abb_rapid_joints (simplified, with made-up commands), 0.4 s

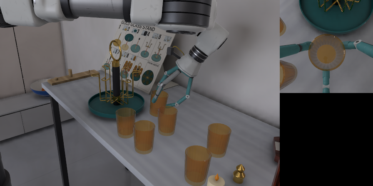R joints 101 84 -111 95 124 -78 23, 428 -452 68, -10 55 -83, 92 -26 -28, 59, tips 0 -35 199, 31 20 199, -31 17 199. Torso joints 312. Base. Camera -395 -708 482, 84 34 -41, 38 -92 1
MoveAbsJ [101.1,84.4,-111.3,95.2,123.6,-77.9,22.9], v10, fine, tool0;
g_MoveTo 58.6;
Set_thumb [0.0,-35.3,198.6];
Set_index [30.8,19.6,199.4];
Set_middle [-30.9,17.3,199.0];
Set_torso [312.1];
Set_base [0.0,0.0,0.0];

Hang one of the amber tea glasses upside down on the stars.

MoveAbsJ [106.5,78.3,-110.1,104.1,103.5,-88.9,55.5], v150, fine, tool0;
g_MoveTo 43.6;
Set_thumb [0.0,-20.4,195.5];
Set_index [10.8,4.6,193.4];
Set_middle [-11.9,7.3,194.0];
Set_torso [313.7];
Set_base [0.1,0.1,0.0];
